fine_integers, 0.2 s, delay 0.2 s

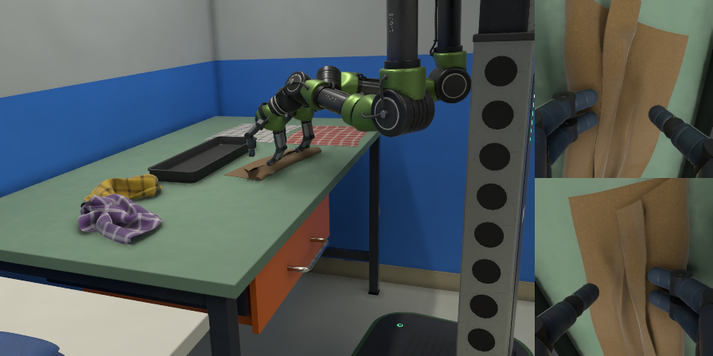R 488 -85 846, 31 -5 -95, -94 15 -31, 45, tips 0 -32 145, 12 30 147, -12 30 146. L 498 87 846, 30 1 -95, 95 4 30, 47, tips 0 32 146, 12 -32 146, -12 -31 147. Base. Camera -250 1322 1204, 49 -82 -28, -87 -50 -5
48836,-8469,84559,-18932,22145,-3511,4512,0,-3189,14543,1152,3021,14660,-1152,3045,14645,49804,8673,84573,20179,21010,3263,4659,0,3193,14565,1151,-3210,14641,-1151,-3141,14661,0,0,0

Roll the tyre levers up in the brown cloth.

50165,-9480,84052,-18929,22117,-3546,4539,0,-3193,14538,1151,3083,14685,-1151,3038,14668,51329,9620,83920,20217,20867,3331,4629,0,3198,14560,1152,-3042,14683,-1151,-3131,14710,9,-2,-2
